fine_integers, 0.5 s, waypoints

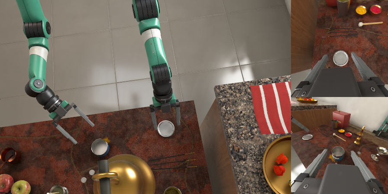R 548 -175 857, 77 45 -46, 51 -86 0, 80. L 606 147 822, 52 -5 -85, -10 -100 0, 80. Base. Camera 870 26 1954, -33 6 -94, 29 96 -4
54804,-17499,85671,-23842,-6509,-14522,8000,60577,14749,82187,29970,-1474,8381,8000,0,0,0

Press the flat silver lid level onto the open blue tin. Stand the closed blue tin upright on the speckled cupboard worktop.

54792,-17575,80757,-23843,-6508,-14524,8000,60601,14730,77292,29968,-1475,8387,8000,1,8,-1
